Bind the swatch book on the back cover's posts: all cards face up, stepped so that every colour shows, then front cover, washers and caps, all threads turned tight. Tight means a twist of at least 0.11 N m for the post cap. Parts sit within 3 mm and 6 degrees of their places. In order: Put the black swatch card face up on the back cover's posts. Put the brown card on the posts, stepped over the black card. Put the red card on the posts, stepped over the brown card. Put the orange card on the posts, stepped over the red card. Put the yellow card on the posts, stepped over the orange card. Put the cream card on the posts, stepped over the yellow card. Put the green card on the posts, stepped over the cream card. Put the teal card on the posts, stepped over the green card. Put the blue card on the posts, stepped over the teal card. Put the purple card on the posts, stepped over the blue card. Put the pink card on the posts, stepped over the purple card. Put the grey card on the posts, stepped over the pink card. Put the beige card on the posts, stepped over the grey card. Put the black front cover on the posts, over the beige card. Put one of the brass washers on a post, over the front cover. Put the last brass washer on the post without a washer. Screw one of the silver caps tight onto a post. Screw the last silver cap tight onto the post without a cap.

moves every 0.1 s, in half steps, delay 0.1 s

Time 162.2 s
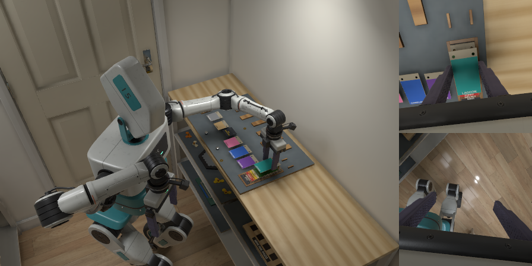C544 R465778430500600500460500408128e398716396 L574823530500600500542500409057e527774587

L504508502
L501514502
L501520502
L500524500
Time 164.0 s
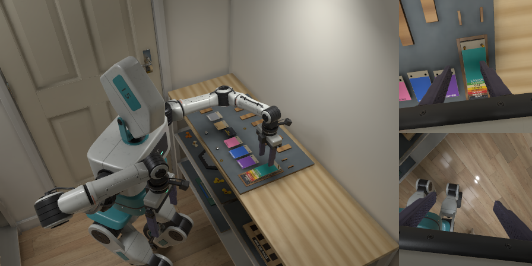C544 R465778429500600500460500408128e398716396 L566822540501600500542500409063e522773598

L423502577e441500588
L423508574501502502500e436498582
L428518571e433496574
L443528554
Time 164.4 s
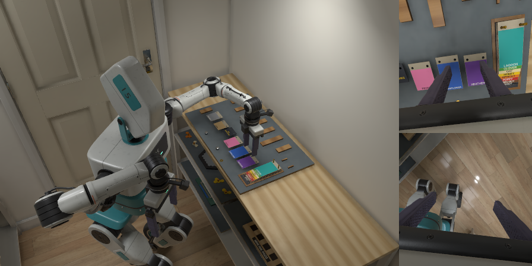C544 R465778430500600500460500408128e398716396 L551823554502600500542500409063e512773613

L465532536
L481522519
hold
hold
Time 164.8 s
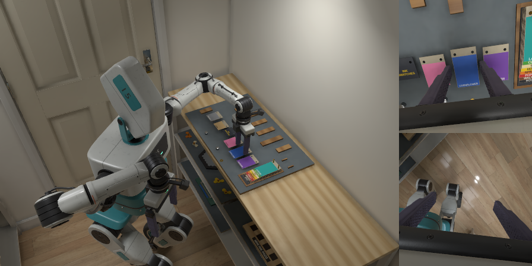C544 R465778430500600500460500408128e398716396 L544828561501600500541500409063e502773622

hold
hold
L500514500
L501526502
L501526502
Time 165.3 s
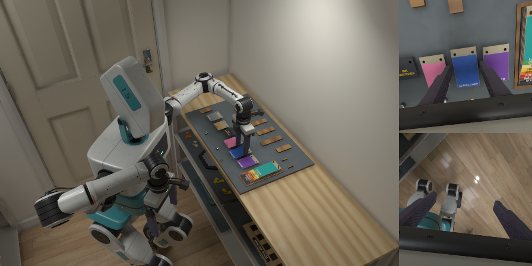C544 R465778430500600500460500408128e398716396 L544829561500600500542500409063e502773622

L500518500
L500508500
hold
hold
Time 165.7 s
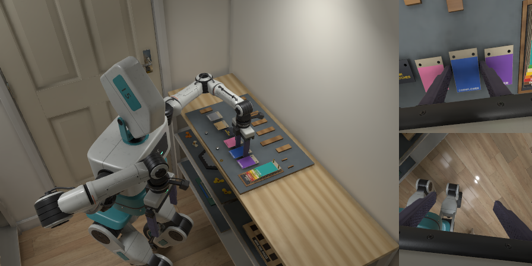C544 R465778430500600500460500408128e398716396 L544833561500600500542500409063e502774622

L500500500500500500495
hold
L500500500500500500495
L500500500500500500495
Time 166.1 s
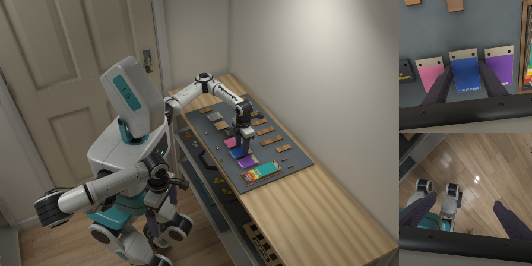C544 R465778430500600500460500408128e398716396 L545833561500600500542500409058e502774622

hold
L500500500500500500495
L500500500500500500504
L500492500
L500480497
L507456490
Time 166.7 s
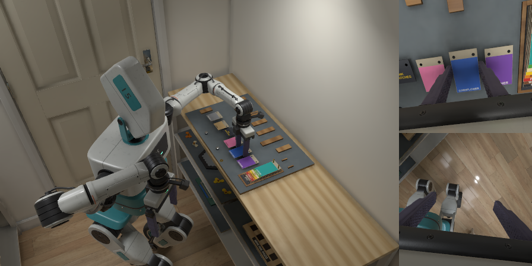C544 R465778430500600500460500408128e398716396 L545832561500600500542500409057e502774622

L519440476
L536454451
L552478432
L560494423
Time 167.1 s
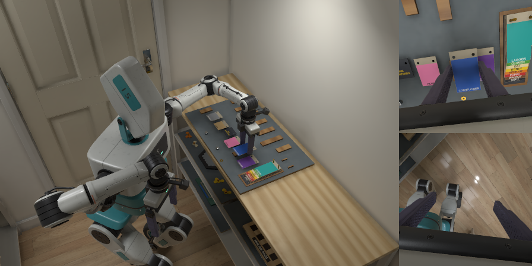C544 R465778430500600500460500408128e398716396 L552822551500600500542501409057e513773612

L561498420
L557502423e549496424
L557504428
L546506441
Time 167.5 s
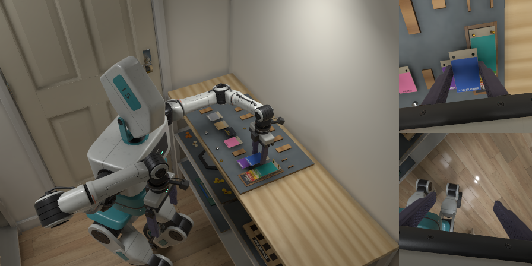C544 R465778430500600500460500408128e398716396 L563822536499600501542501409057e522774598

L534508458499500498500
L519506479
L508502494
L502500499
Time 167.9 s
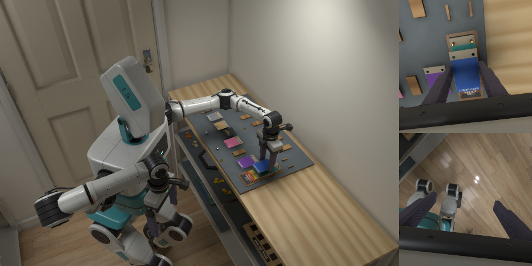C544 R465778430500600500460500408128e398716396 L569823529500600500542501409057e527773588

hold
L503500500
L519502509
L532504516
L527506513
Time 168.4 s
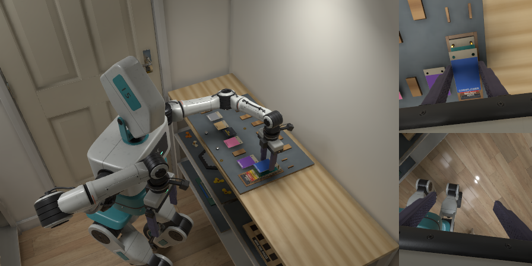C544 R465778430500600500460500408128e398716396 L571823529500600500542500409057e527773587

L514506505
L504508502
L501512502
L500518500
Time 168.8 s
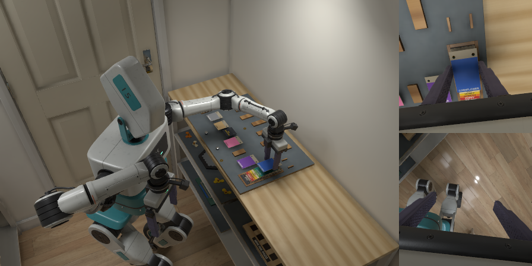C544 R465778430500600500460500408128e398716396 L575824531500600500541500409057e527774587

L500522500
L500520500
L500516500500502500510
L500508500500502500508
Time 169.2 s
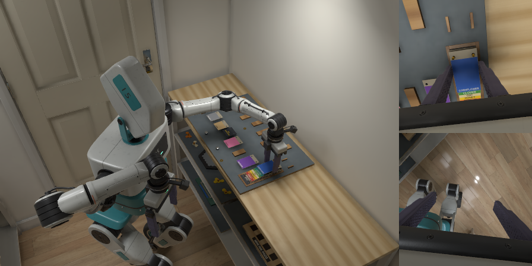C544 R465778430500600500460500408128e398716396 L575829531500600500542500409057e527776587

hold
hold
hold
hold
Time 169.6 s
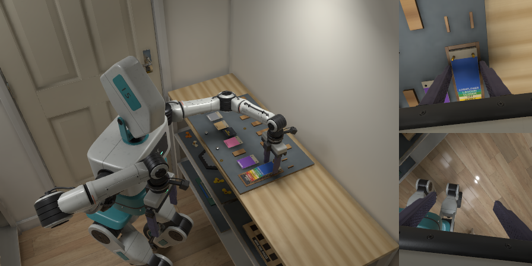C544 R465778430500600500460500408128e398716396 L575830531500600500541500409065e527776587

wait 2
L491472504
L478448511
L452458526
L427486539500498500500e470496567
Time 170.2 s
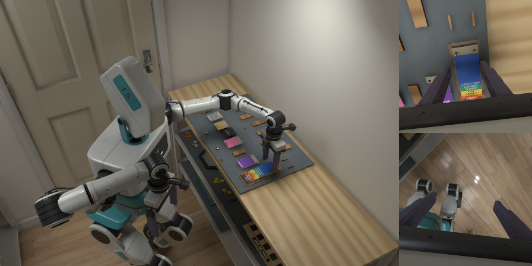C544 R465778430500600500460500408128e398716396 L573824532500600500541500409065e526774589

L419508545e460502577
L422520543e460506567
L439528532e467510549
L458532521e477508532
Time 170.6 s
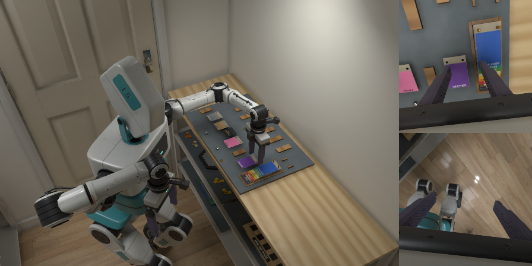C544 R465778430500600500460500408128e398715396 L556824541501600500541499409065e519774604

L480522510
L492508503
hold
hold
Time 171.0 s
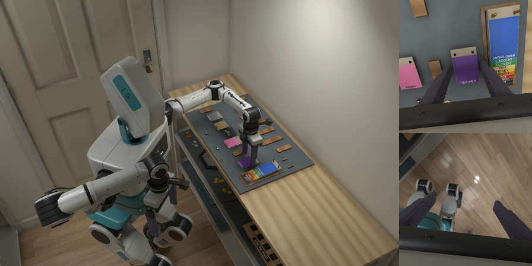C544 R465778430500600500460500408128e398716396 L551828544501600500541500409065e515775609

L502512499
L502524499
L502524499
L501518502
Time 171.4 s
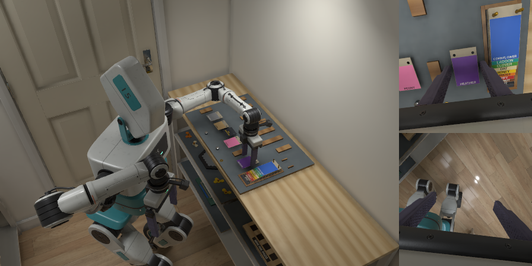C544 R465778430500600500460500408128e398716396 L551831544500600500542500409065e515776608

hold
L500502500
hold
L500500500500500500495
hold
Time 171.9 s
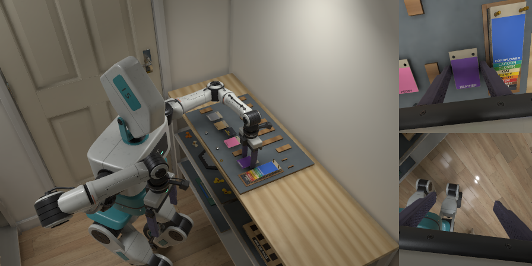C544 R465778430500600500460500408128e398716396 L551833544500600500542500409065e515777609

L500500500500500500495
hold
L500500500500500500495
hold
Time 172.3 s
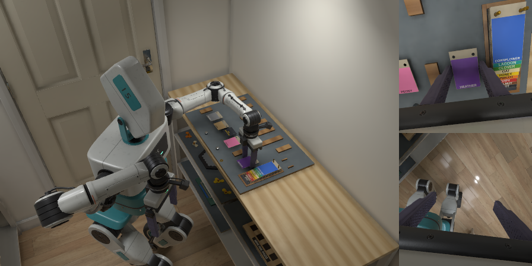C544 R465778430500600500460500408128e398716396 L551833544500600500542500409060e515777609

L500500500500500500495
hold
L500500500500500500495
hold
L500496500500500500495
L500488500500500500504
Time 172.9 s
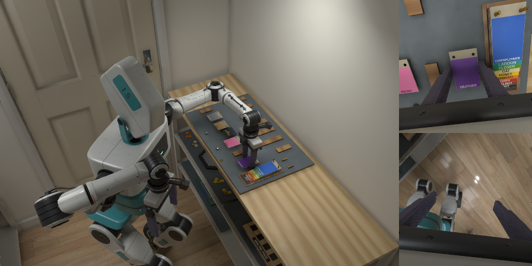C544 R465778430500600500460500408128e398716396 L551833544500600500542500409057e515777609

L502468499
L505444496
L518446484
L544468462
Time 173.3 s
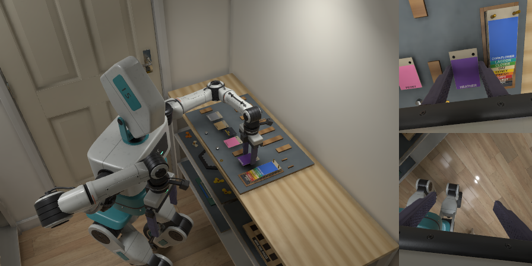C544 R465778430500600500460500408128e398716396 L551826543500600500541500409057e516775608

L561488448
L564498448
L556502454e527490445
L544506465e517492460
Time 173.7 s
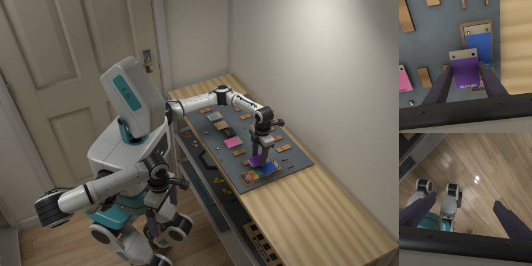C544 R465778429500600500460500408128e398716396 L563822534499600500541501409057e524774594

L528508477
hold
hold
L501500502
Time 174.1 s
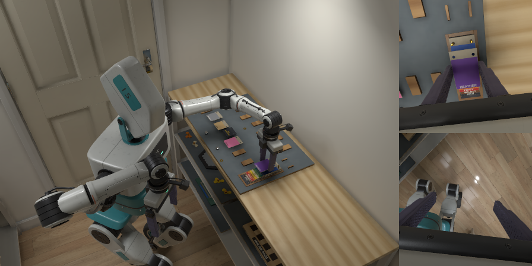C544 R465778430500600500460500408128e398716396 L569823528500600500542500409057e527773588

hold
hold
L518502507
L533504515500502500500
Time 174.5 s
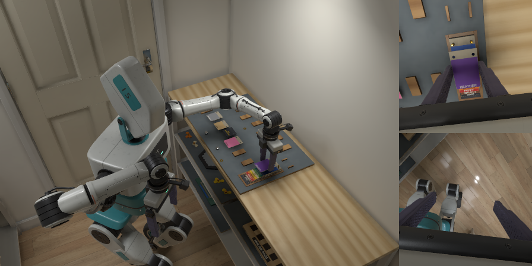C544 R465778430500600500460500408128e398716396 L569823529500600500542500409057e527773588

L527506513
L512506506
L504508502
L501512502
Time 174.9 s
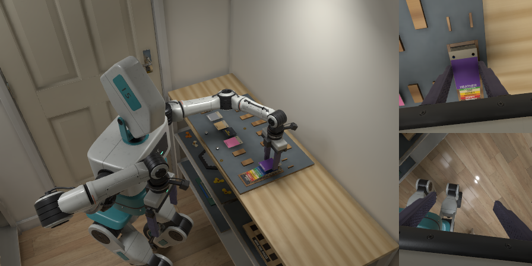C544 R465778430500600500460500408128e398716396 L574824531500600500541500409057e527773587

L501516502
L500518500
L500518500
L500514500500500500510
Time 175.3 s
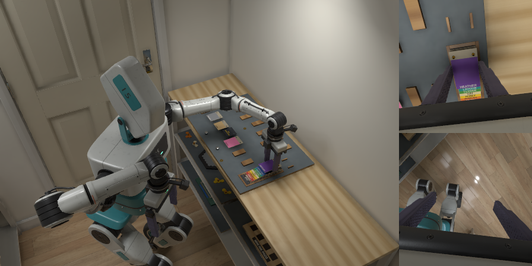C544 R465778430500600500460500408128e398716396 L575828531500600500541500409057e527775587

L500508500500500500506
hold
hold
hold
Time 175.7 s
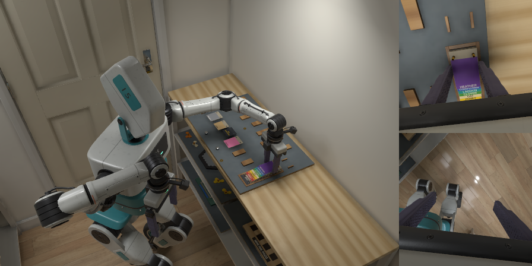C544 R465778430500600500460500408128e398716396 L575829531500600500541500409065e527776587

hold
hold
hold
L493472508
L483448520
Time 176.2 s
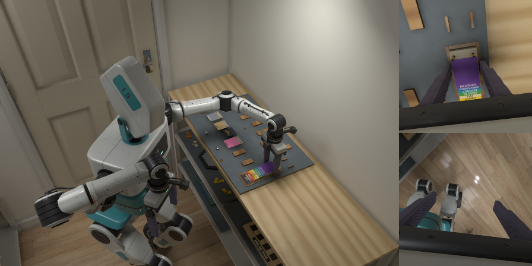C544 R465778430500600500460500408128e398716396 L575829531500600500541500409063e527776587

L462460543
L444488566
L436498575
L434500576
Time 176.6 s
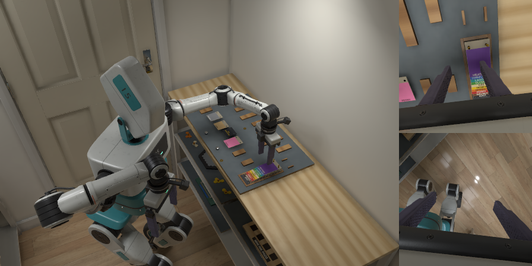C544 R465778430500600500460500408128e398716396 L567822540501600500541500409063e522774598

L434500576
L434502576
L434502576
L434504576
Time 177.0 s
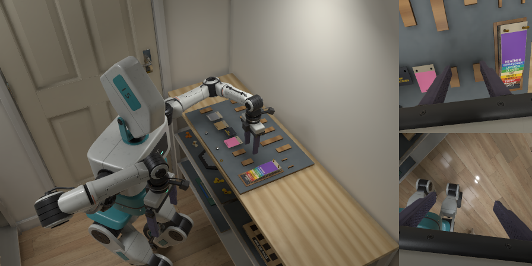C544 R465778430500600500460500408128e398716396 L553822557501600500541500409063e509774615

L437510574
L441520568
L455528550
L471528534
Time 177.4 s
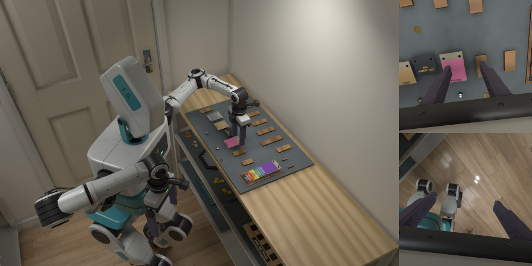C544 R465778430500600500460500408128e398716396 L539824573501600500541500409063e491770629

L486518518
hold
hold
hold
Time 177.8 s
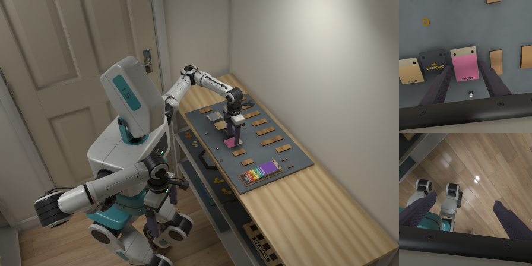C544 R465778430500600500460500408128e398716396 L535828577500600500541500409063e484769632

L502514499500498500500
L502528499
L500526497500498500500
L499516498
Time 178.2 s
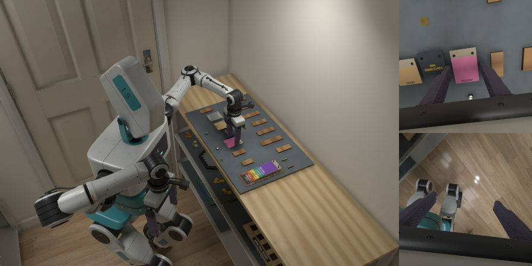C544 R465778430500600500460500408128e398716396 L535832577500600500542500409063e485769632

L500508500
hold
hold
L500500500500500500495
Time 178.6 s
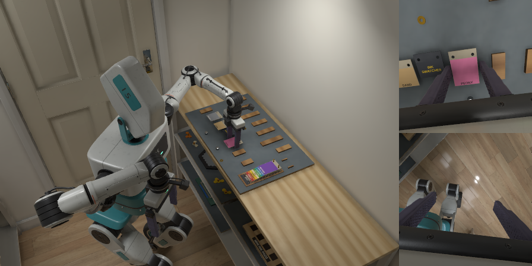C544 R465778430500600500460500408128e398716396 L535833577500600500542500409063e485769632

hold
L500500500500500500495
L500500500500500500495
hold
L500500500500500500495
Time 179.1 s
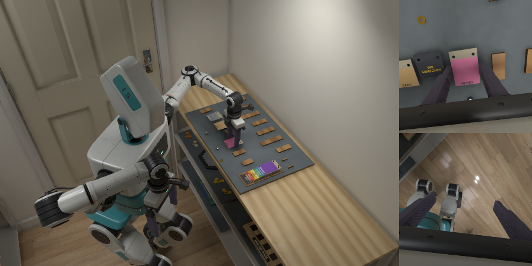C544 R465778430500600500460500408128e398716396 L535833577500600500542500409057e485769632

L500498500500500500504
L500490500
L502480496
L513458483
L525442464
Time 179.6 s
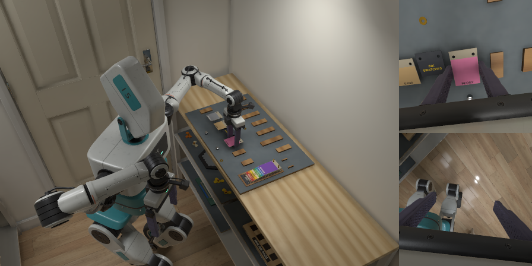C544 R465778430500600500460500408128e398716396 L536830576500600500542500409057e485769632

L540454440
Re500500500 L556476421e592512439
L563492414
L563498411
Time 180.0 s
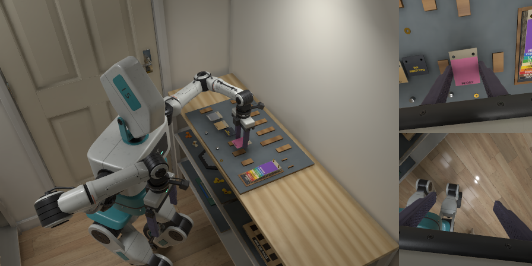C544 R465778430500600500460500408128e398716396 L546821562499600500542501409057e501772623

L562502409
L563502411499502498500
L563502414
L560504416
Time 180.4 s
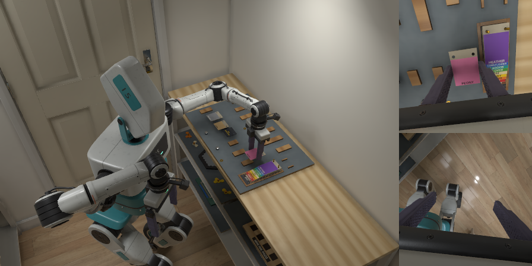C544 R465778430500600500460500408128e398716396 L560821542499600501541501409057e518774605

L550506430e537492428
L538508450
L520506473
hold
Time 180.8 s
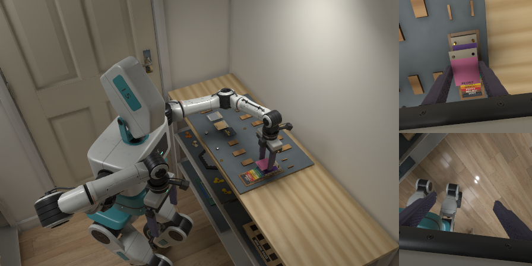C544 R465778429500600500460500408128e398716396 L569823529499600501541501409057e527773588

hold
hold
L519504509
L533506515
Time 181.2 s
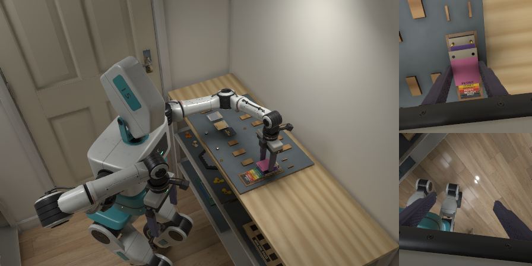C544 R465778430500600500460500408128e398716396 L570823529500600500541500409057e527773588

L527506513
L512506506
L502508503
L501514502
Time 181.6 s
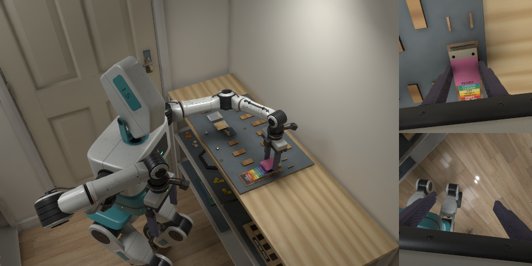C544 R465778430500600500460500408128e398716396 L574824531500600500541500409057e527773587

L500520500
L500524500500500500510
L500516500500500500508
hold
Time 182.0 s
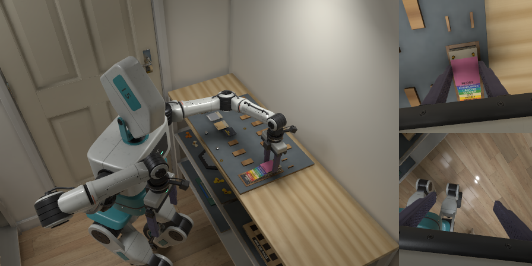C544 R465778430500600500460500408128e398716396 L575829531500600500541500409058e527775587

hold
hold
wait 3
L494468509
L485442521
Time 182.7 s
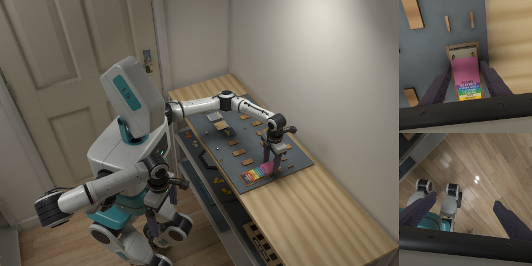C544 R465778430500600500460500408128e398716396 L575829531500600500541500409065e527775587

L467454549
L449484580
L442500593
L440502594
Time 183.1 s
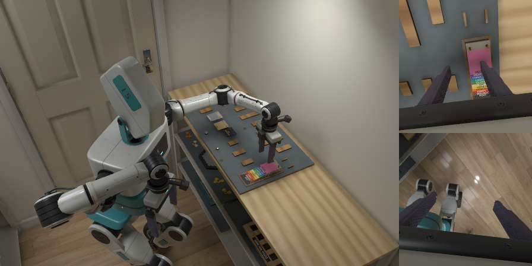C544 R465778430500600500461500408128e398716396 L566820544501600500541500409065e519773603

L439500592
L439500592
L440502594
L440502594
